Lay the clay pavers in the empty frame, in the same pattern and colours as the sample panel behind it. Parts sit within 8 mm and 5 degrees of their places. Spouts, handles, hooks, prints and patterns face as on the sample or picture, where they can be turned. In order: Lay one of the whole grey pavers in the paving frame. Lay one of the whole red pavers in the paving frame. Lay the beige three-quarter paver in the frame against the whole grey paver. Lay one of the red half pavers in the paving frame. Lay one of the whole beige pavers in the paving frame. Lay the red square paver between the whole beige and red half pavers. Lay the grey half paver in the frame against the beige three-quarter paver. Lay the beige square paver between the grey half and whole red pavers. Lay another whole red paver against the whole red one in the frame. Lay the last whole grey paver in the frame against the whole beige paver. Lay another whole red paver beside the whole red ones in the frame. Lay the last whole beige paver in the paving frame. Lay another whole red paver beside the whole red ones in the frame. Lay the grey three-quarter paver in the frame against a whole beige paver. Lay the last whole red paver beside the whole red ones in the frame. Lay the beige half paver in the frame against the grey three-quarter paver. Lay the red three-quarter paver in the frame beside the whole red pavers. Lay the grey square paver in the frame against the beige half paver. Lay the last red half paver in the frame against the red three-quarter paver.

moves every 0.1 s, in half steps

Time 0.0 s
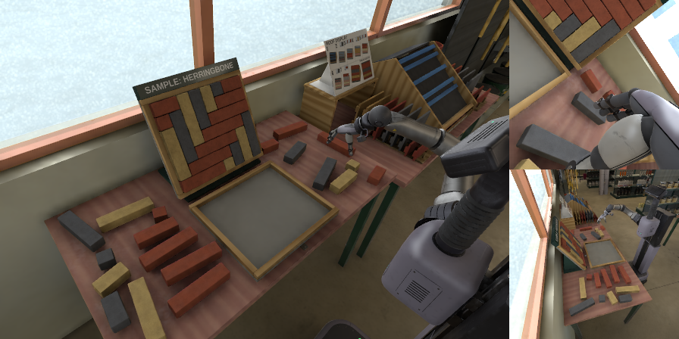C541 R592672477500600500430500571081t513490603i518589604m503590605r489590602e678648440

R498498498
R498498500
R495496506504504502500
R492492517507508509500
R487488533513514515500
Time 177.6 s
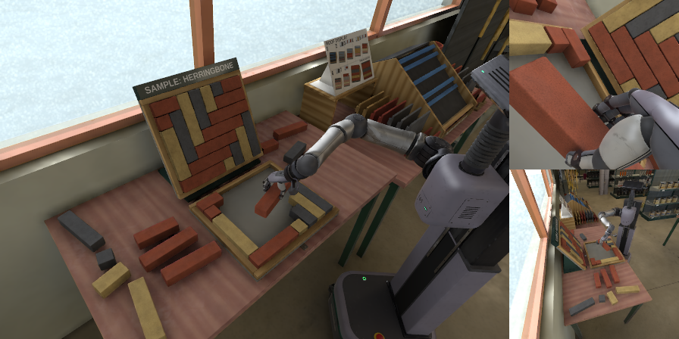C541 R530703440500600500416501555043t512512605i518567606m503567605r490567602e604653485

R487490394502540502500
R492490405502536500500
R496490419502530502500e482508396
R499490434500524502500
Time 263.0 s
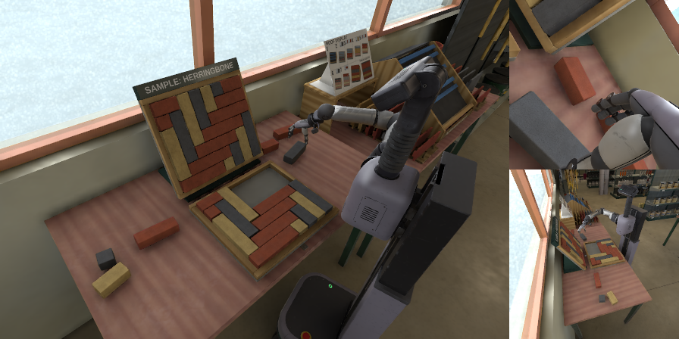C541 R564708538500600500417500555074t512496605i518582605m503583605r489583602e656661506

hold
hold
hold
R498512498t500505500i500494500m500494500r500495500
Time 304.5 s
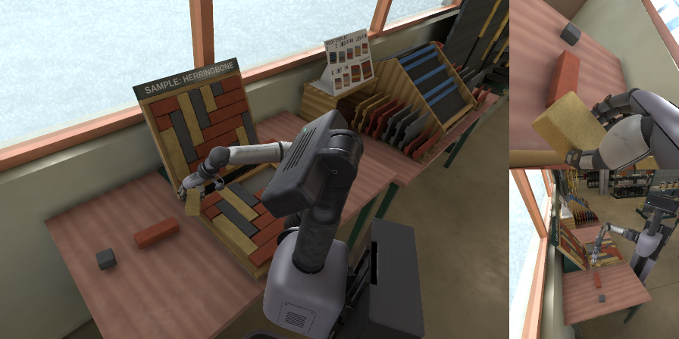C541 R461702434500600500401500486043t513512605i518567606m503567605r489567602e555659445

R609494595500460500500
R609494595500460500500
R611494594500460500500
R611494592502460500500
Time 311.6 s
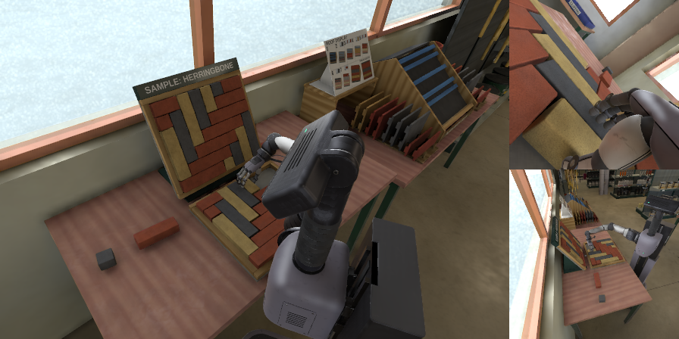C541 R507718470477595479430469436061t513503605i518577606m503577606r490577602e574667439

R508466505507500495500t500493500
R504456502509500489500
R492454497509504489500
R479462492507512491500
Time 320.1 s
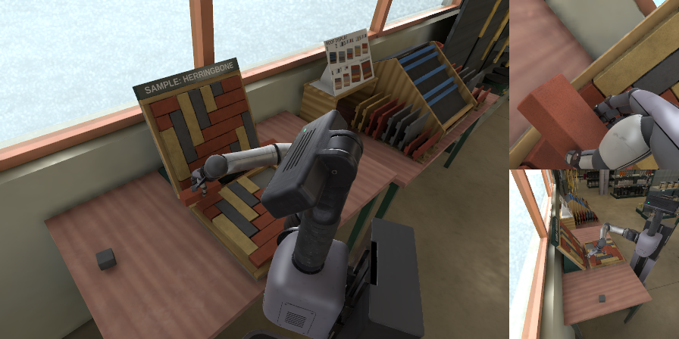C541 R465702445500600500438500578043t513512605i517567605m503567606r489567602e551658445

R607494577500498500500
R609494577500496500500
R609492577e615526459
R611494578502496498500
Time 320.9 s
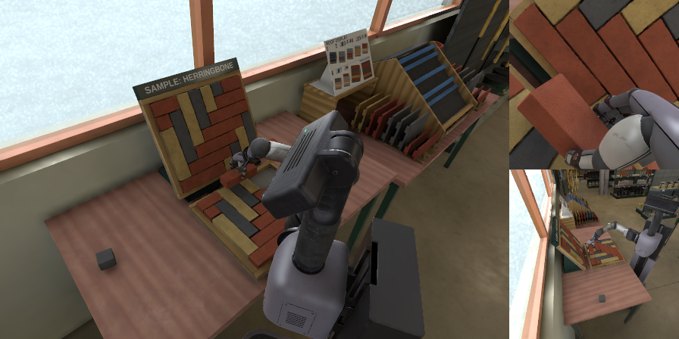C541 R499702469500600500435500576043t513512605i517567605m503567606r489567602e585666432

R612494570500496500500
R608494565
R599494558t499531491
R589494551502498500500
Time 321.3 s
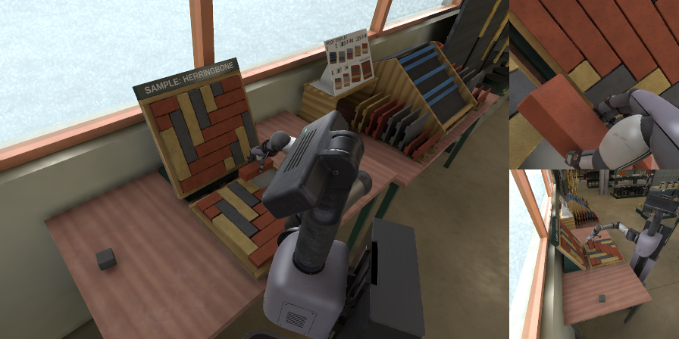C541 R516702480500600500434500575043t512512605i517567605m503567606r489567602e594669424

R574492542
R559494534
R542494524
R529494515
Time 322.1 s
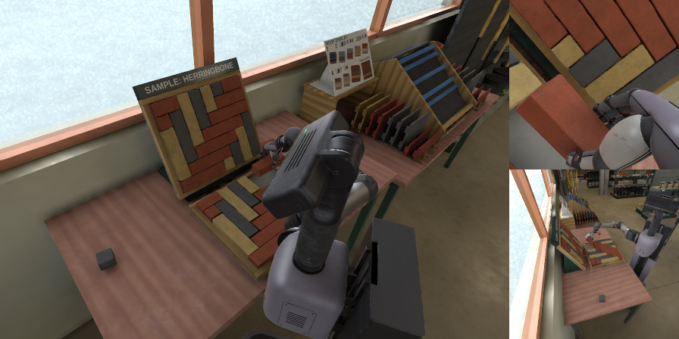C541 R527702487500600500433500575043t512512605i517567605m503567606r490567602e598670420

hold
hold
hold
R499502494
R501512490
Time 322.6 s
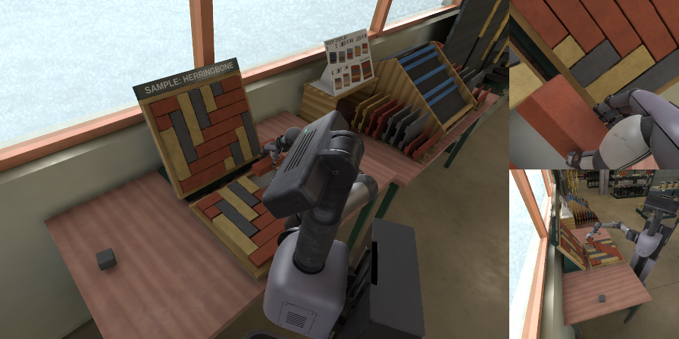C541 R527702486500600500433500574043t512512605i518567605m503567606r490567602e598670420

R501538488500500498500
R501562490t503531491m500490497
R499572494
R498568496
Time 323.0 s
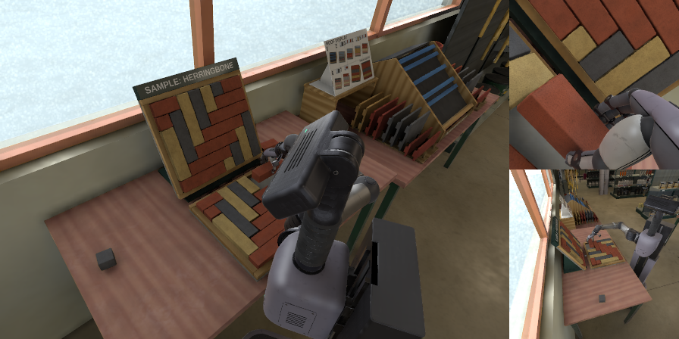C541 R527711485500600500433500574043t513512605i518567605m503567605r490567602e599671419

R498556498
R500544498
R500528498
R500516498
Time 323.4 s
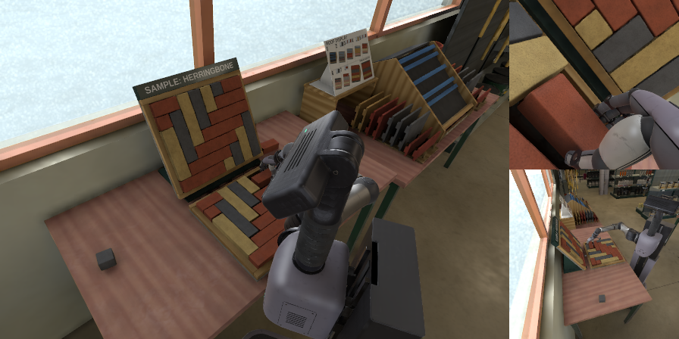C541 R528719485501600500433500574043t513512605i517567605m503567605r490567602e599672419

R500510498
R500506498
hold
hold
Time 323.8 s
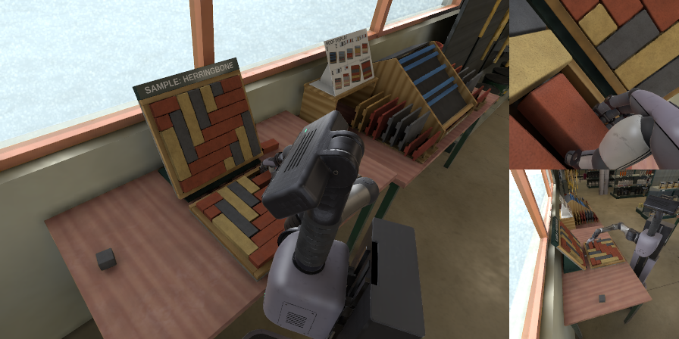C541 R528721486500600500433500574043t513512605i517567605m503567605r490567602e599672419

R498496498
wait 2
R498502498t500516498i500491499m500495499r500498500
Rt500501500i500500501m500500501r500500501
Rt500499500i500502500m500502500r500502500
Rt500498500i500503500m500503500r500503500
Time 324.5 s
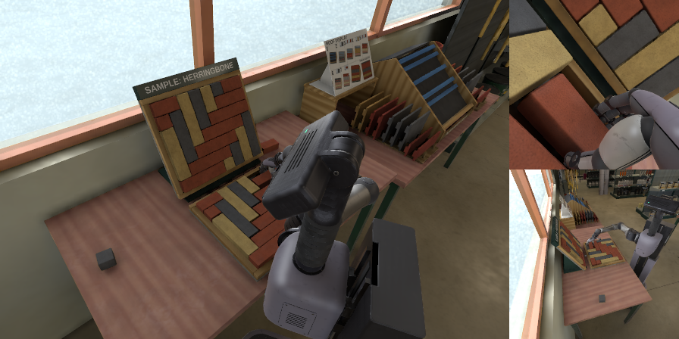C541 R528722485500600500433500574046t513509605i517568606m503568606r490568603e599672419

Rt500497499i500504499m500504499r500504499
R498500500498500498500t500493500i500506500m500506500r500506500
R498492502489500489500t500496500i500503500m500503500r500503500
R496484504476500479500i500501500m501501500
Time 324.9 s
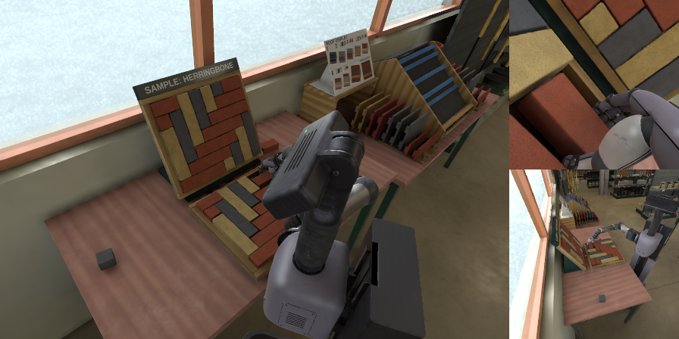C541 R528722486502600499433502574055t513506605i518574606m503573605r490573602e598672419

R496476502467500470500t499499500i500499500
R496476498463500466500t499501500
R501482492473500473500
R507488487484500484500
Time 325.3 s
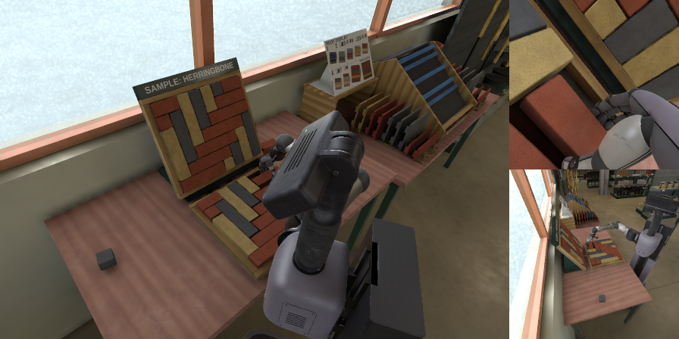C541 R528719485517597482435525571055t512505605i518573605m503573605r490573602e592667427

R514494483t500501500
R516496480
R514498483i500498500
R509498487m500498500
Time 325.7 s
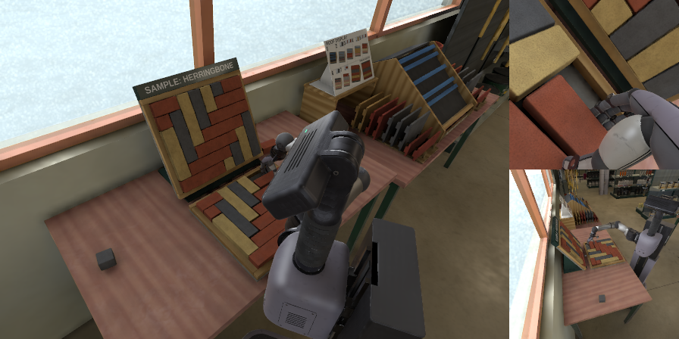C541 R530718483520596479435529571055t512506605i518574605m503574605r490573602e593667426

hold
Ri500498500
hold
hold
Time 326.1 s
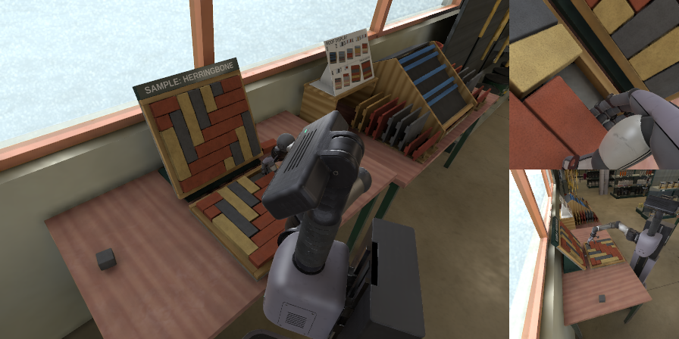C541 R531718482520596479435529571054t512506605i518573605m504573605r490573602e593667426

R496492502t500496500i500503500m500504500r500505500
R491482505t500490500i500510500m500510500r500510500
R491466507506500505500t500491500i500511500m500511500e498510500
R489456505509500509500i500507500m500506500e505510494
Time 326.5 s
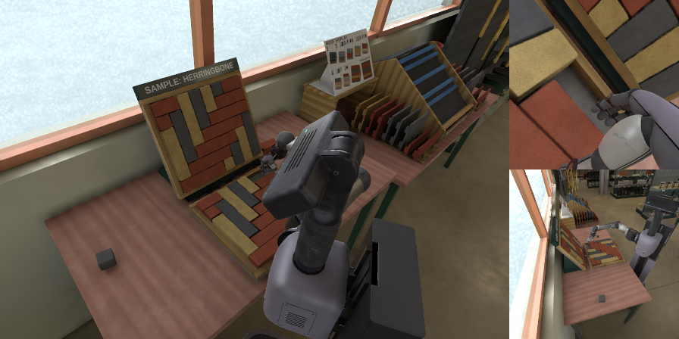C541 R530715483519596480435528571073t512497605i518583606m503582606r490582603e593667426

R482454496511498509500i500501500
R471460485509494507500
R447468472506486505500
R424476460504480504500
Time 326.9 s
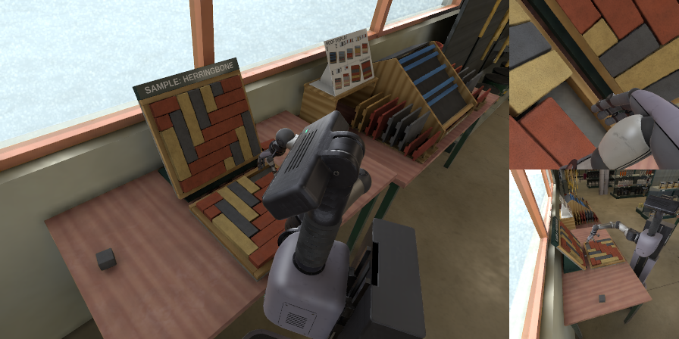C541 R525709481515598485431522570074t512496605i518582606m503583606r490583602e593668425

R399484446504474504500
R382490436505470507500
R373494427505468507500
R369496422505466509500
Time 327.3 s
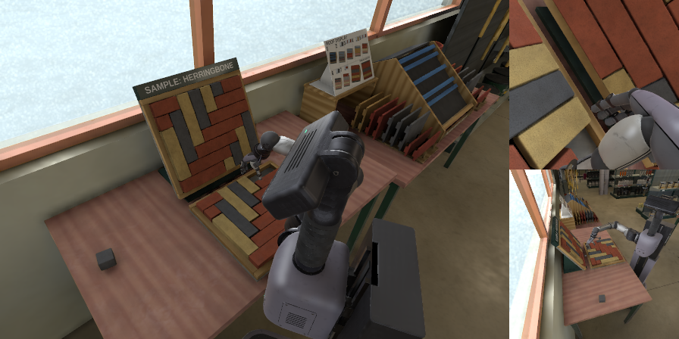C541 R507708472515598490421518558073t512496605i518582606m503583606r490583602e588667430

R369498420503464508500
R370500418503464508500
R372498417503464508500
R372498415503466508500
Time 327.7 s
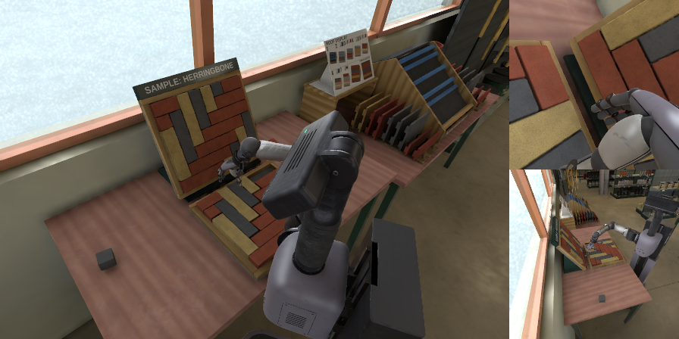C541 R487708460512599494410513542073t512496605i518582606m503583606r490583602e578664437

R374498415503466508500
R374500413503466508500
R376500411503464508500
R376500411503464510500
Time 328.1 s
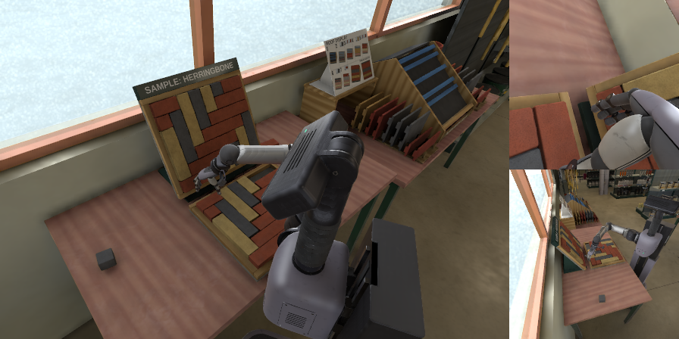C541 R470708448509600498404509527073t512496605i518582606m503583606r490583602e563661443

R379500409501464510500
R381498407501464510500
R381498405501466510500
R383498404501466508500
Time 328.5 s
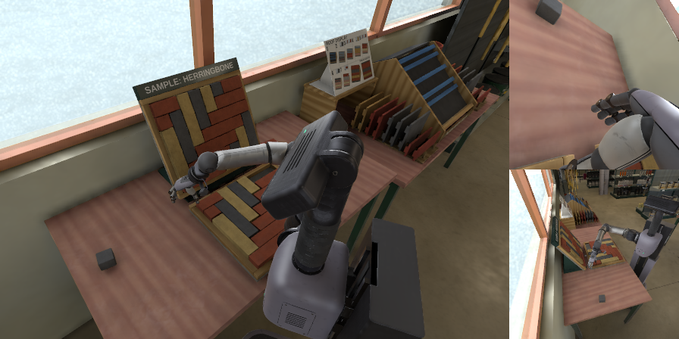C541 R448708433504600500400504506073t512496605i518582606m503583606r490583602e546658445

R383500402501466508500
R384498400499464506500
R386498400499464506500
R386498398500464504500e377496459
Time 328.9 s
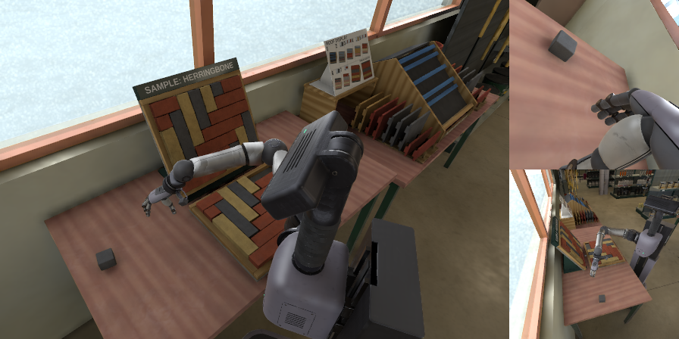C541 R430708418501600500401501487073t512496605i518582606m503583606r490583602e526655443

R388498396500464502500e376508449
R388498394500466502500
R390502394500466502500
R392504395500466502500
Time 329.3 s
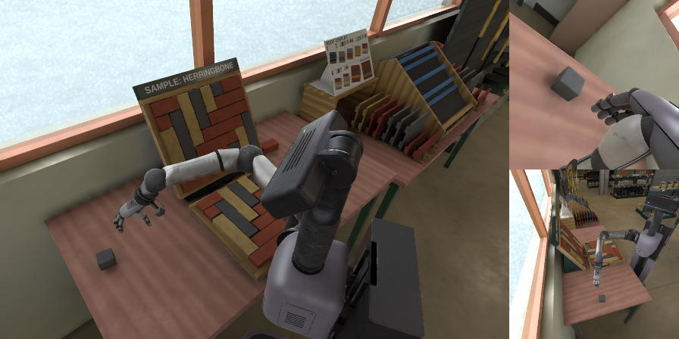C541 R414708404501600500404501471073t512496605i518582606m503583606r490583602e507656434

R400506397500466502500
R409508404500470500500
R424510418500474500500
R440512434500480500500
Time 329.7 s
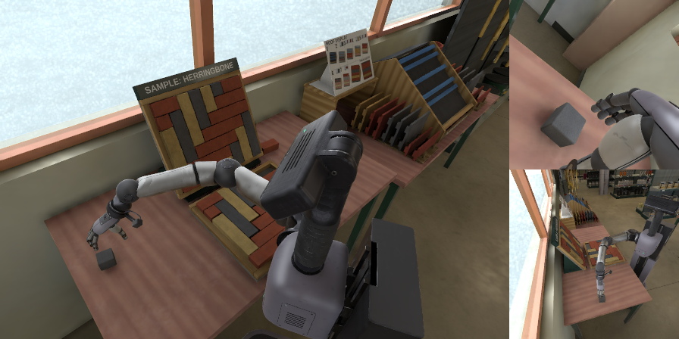C541 R398710388501600500411501454073t512496605i518582606m503583606r490583602e491659419

R460510454500486502500
R477508472
R489504485
hold
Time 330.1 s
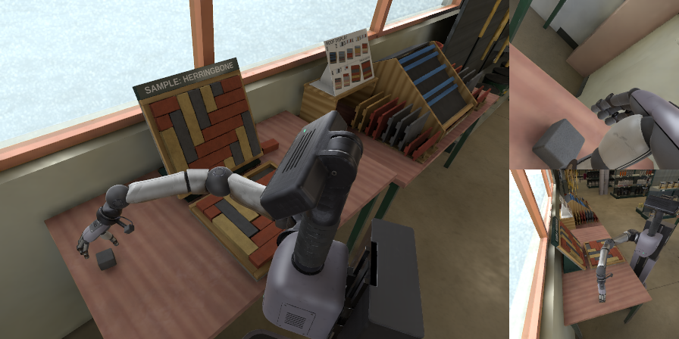C541 R394711384500600500414500449073t512496605i518582606m503583606r490583602e485661412

hold
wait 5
R502496500
hold
hold
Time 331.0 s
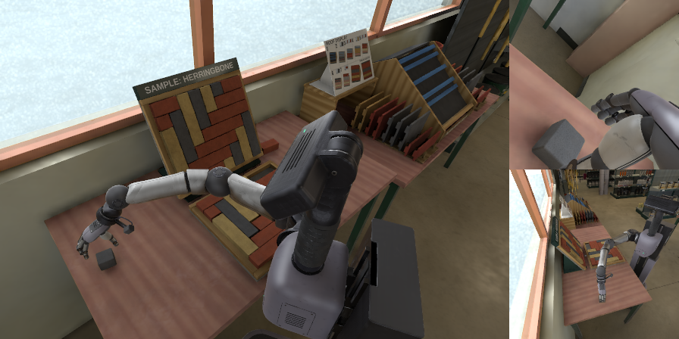C541 R394711384500600500414500450073t512496605i518582606m503583606r490583602e485661412

R502498498
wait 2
R502512496t500508500i500493500m500492500r500493500e502516500
R504526496t500503501i500499500m500499500r500495500e498520500
R504542496t501513501i500494501m500497500r500495500e498526498
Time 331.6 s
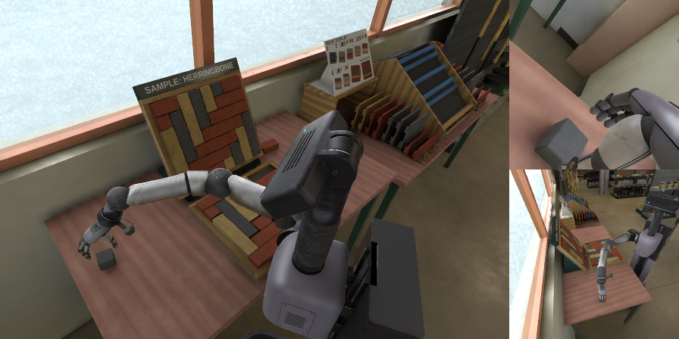C541 R394714384500600500414500450066t512501605i518579606m503579606r490578602e485662412

R502550498t500503500i500497500m500495500r500496500e498526496
R502550498t500500499i500498500m500496500r500496500
R502544498t500498499i500500499m500495500r500496500
R502532498t500501499i500499499
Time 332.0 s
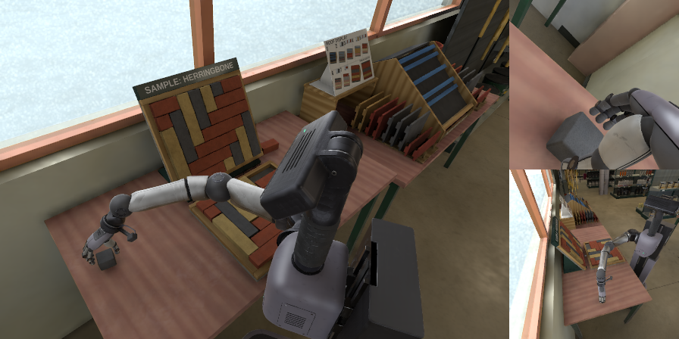C541 R394721384500600500414500450059t513503605i518576606m504574606r490573602e485666411

R502520498
R502512498t500501500i500499500
Rt500513499i500493500m500495499
Rt500501500i500498500m500499500
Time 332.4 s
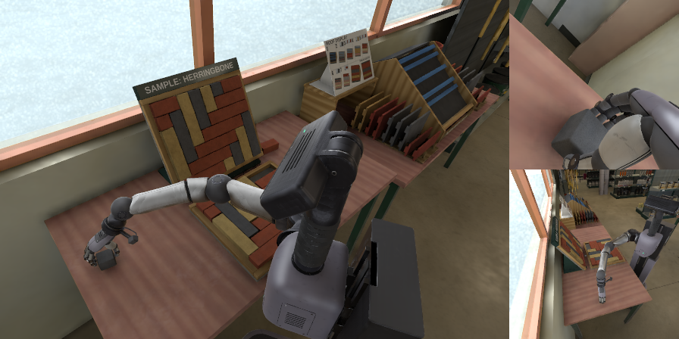C541 R394723384500600500414500450048t513510604i518572605m504571605r490573602e485668411

hold
Rt500494500
Rt500497500m500501500
Rt500505500i500495500m500496500r500496500
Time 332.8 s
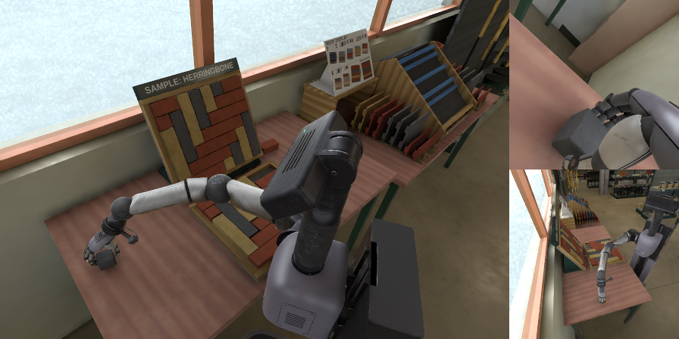C541 R394724384500600500414500450053t513506604i518572605m504572606r490573602e485668411

Rm500495500
Ri500495500m500495500r500495500
Rt500499500i500501500m500495500r500495500
Rt500510499i500495500m500497499r500494500
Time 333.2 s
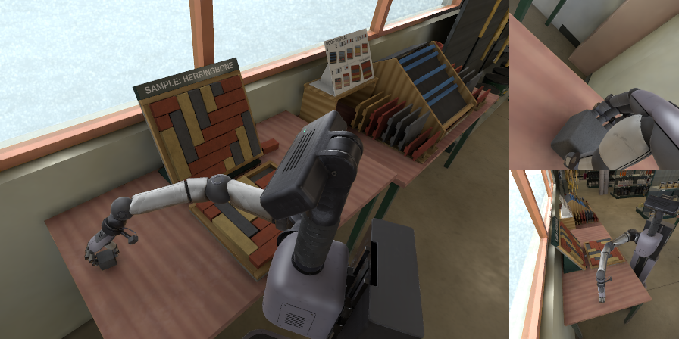C541 R394724384500600500414500450047t513509604i518569605m504568606r490567603e485668411

Rt501523496i500488498m500495498r500497499
Rt502533492i500483497m500493498r500496499
R500494498t502531492
R500488498t502531492i499482497m500490498
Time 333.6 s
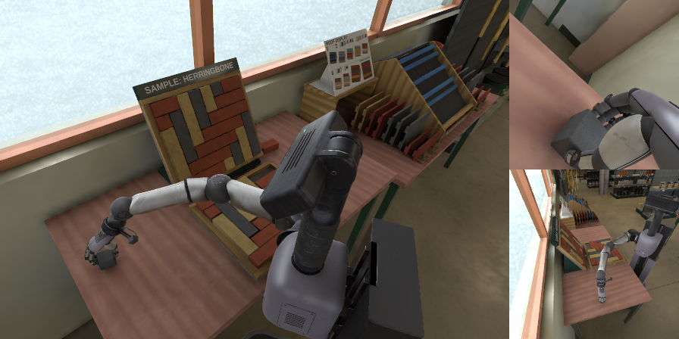C541 R394724384500600500414500450043t513512604i518567605m503568605r490567602e485668411

R500478498
R502468498
R502454498t501531491
R504442498
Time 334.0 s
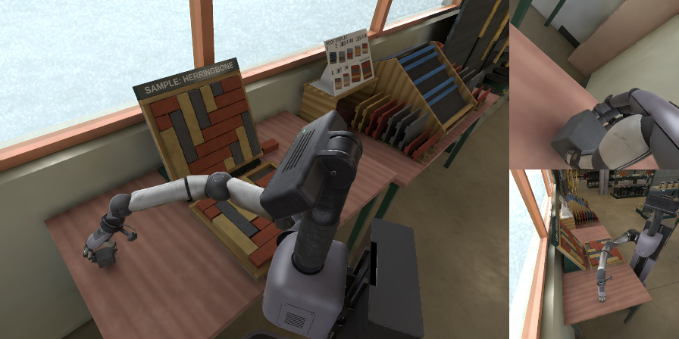C541 R394719384500600500414500450043t514512605i517567605m503567605r489567602e485666412

R512426503500496500500
R527418509500490500500
R548420521500482500500e537470552
R571430533500472500500e553482568
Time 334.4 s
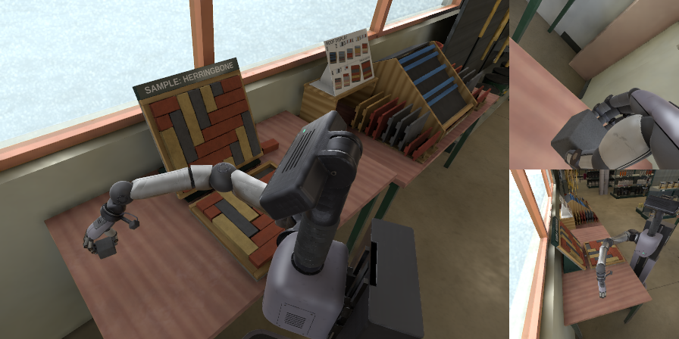C541 R397709385500600500416500446043t514512605i517567605m503567605r489567602e488660416

R594448546500462500500
R609464553500456500500t500530491
R621478559500452500500
R627488559500450500500
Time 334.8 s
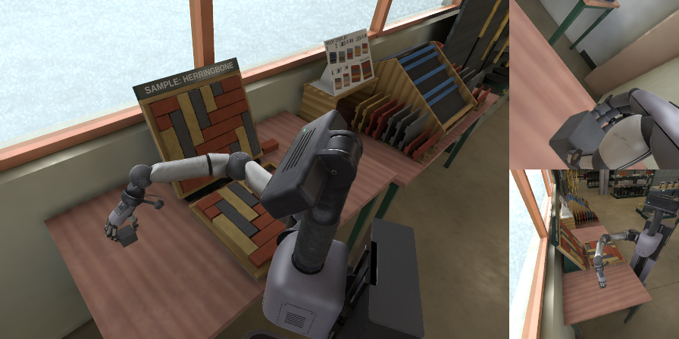C541 R415702394500600500431500427043t513512604i517567605m503567605r489567602e499659428

R628494561500448500500
R627496559500448498500
R621498557500452498500
R611498552500456498500
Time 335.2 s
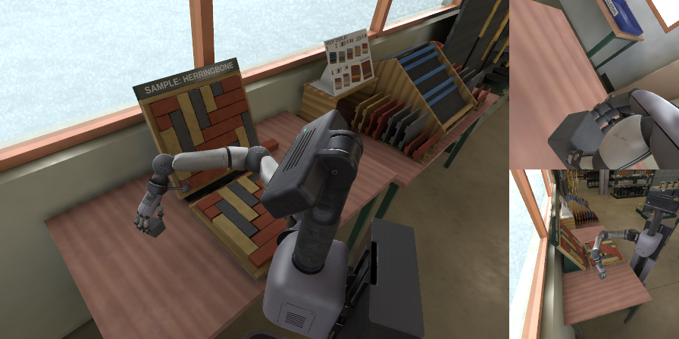C541 R434702404500600500453500412043t512512604i517568605m503568605r490565602e513660438

R594498544500462500500
R575498534500468500500
R552498523500478498500
R533498513500486498500
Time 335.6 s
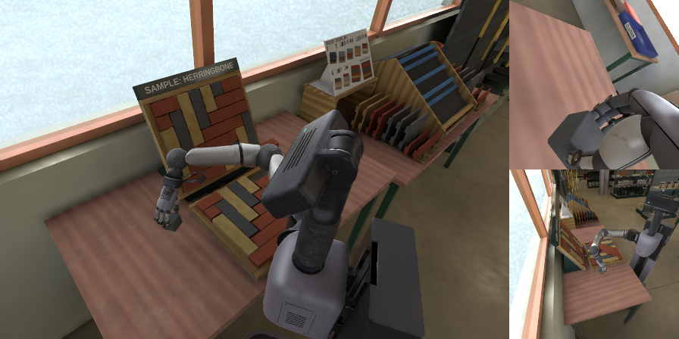C541 R444702409499600500467500406043t512512604i517568605m503568605r490565602e523660442

hold
hold
hold
hold
B500499499
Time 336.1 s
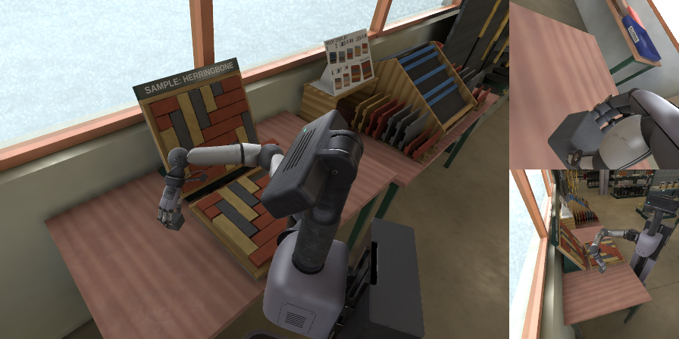C541 R446702410500600500470500405043t512512604i517568605m503568605r490565602e524660442

B500495492
B501488479
B502480464
B502472450
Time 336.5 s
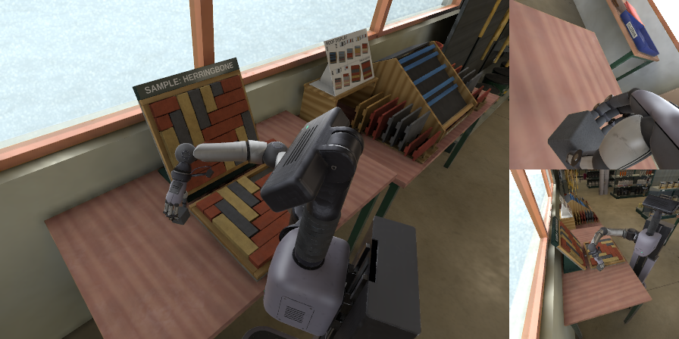C541 R452702419500600501465501407043t512512604i517568605m503568605r490565602e531660448

B502465439
B502460431
B502458425
B502457423
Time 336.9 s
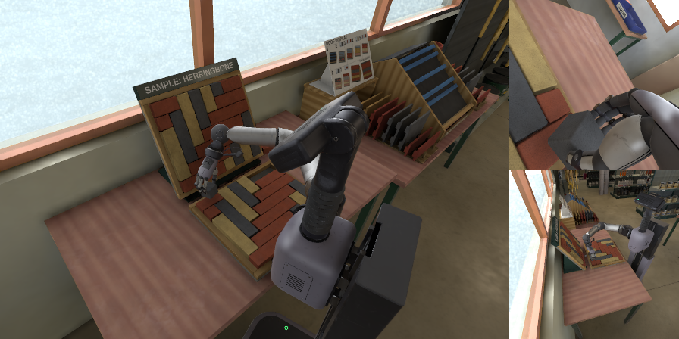C541 R475702452500600500447500415043t512512604i517568605m503568605r490565602e558660464

B502458426
B502461432
B502467440
B501473450
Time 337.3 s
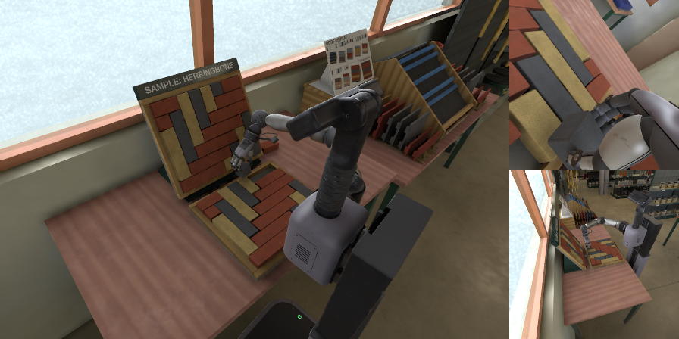C541 R505702480500600500431500427043t512512604i517568605m503568605r490565602e588660475

B501480464
B501489479
hold
hold
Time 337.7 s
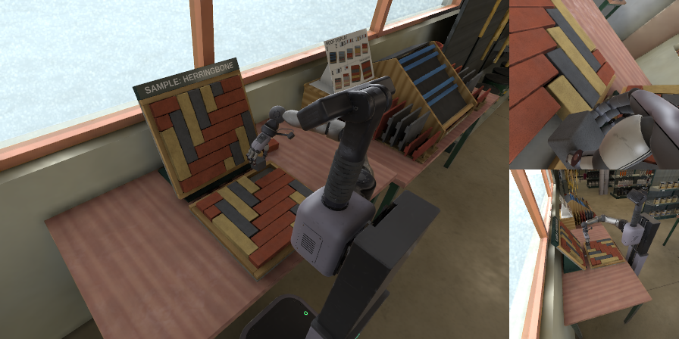C541 R517702488500600500426500432043t512512604i517568605m503568605r490565602e600660478

hold
hold
hold
hold
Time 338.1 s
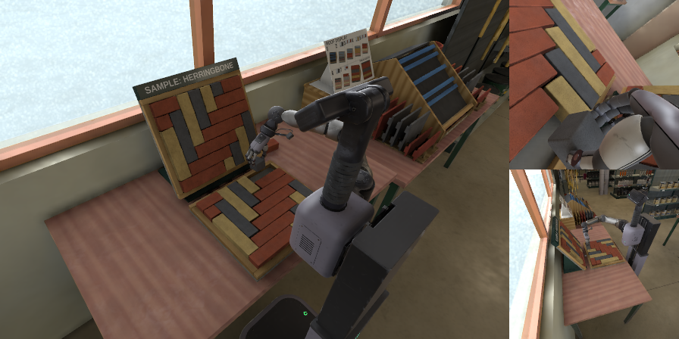C541 R517702488500600500426500432043t512512604i517568605m503568605r490565602e600660477

hold
R503502490509498509500
R507506487516496516500
R510514483524494523500
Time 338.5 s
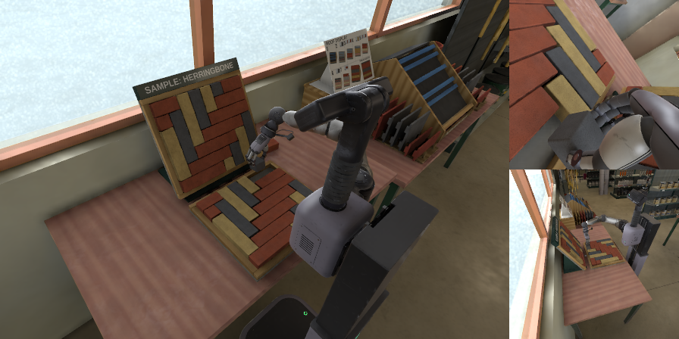C541 R517703487497600503427500432043t512512604i517568605m503568605r490565602e602660477

R510520483524494523500
R508532485516496516500
R503542490509498509500
R501552494
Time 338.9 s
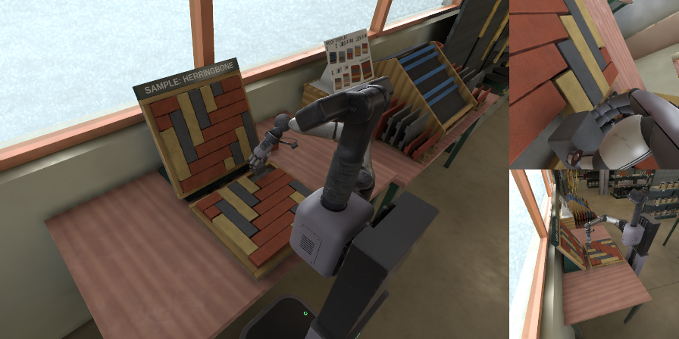C541 R518707486487598513428500430043t512512604i517568605m503568605r490565602e608661475

R500554498
R500552498
R500544498
R498532498
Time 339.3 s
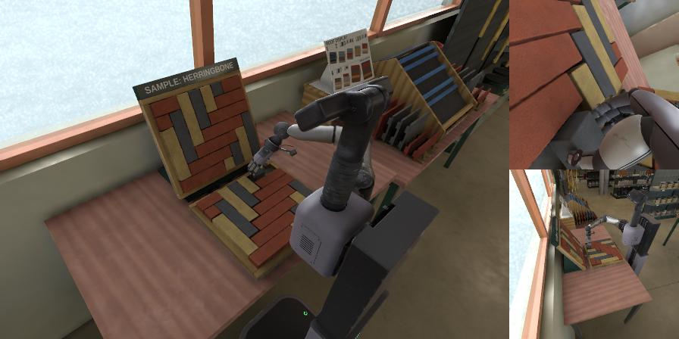C541 R518716486487598514429500430043t512512604i517568605m503568605r490565602e608663475

R498520500
R498514500
R498510500
hold
